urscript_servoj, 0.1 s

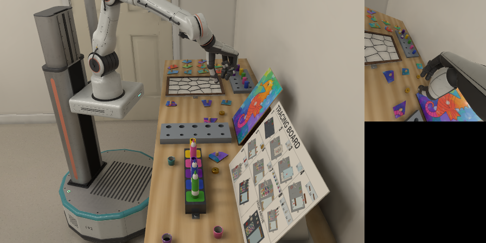R joints 17 15 94 23 73 -111, 647 -30 191, 8 2 -100, 57 82 6, 29, tips 22 42 176, 34 92 178, 9 92 178, -14 57 94, -30 55 85. Torso joints 435. Base. Camera 868 -1342 766, -25 82 -52, 96 28 -2
servoj([0.3005, 0.2595, 1.6340, 0.4032, 1.2776, -1.9450])
rq_move(201)
set_thumb([0.022, 0.042, 0.176])
set_index([0.034, 0.092, 0.178])
set_middle([0.009, 0.092, 0.178])
set_ring([-0.014, 0.057, 0.094])
set_little([-0.030, 0.055, 0.085])
set_torso([0.435])
set_base([0.000, 0.000, 0.0000])

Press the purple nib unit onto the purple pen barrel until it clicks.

servoj([0.2193, 0.2783, 1.6094, 0.3896, 1.3177, -1.9735])
rq_move(200)
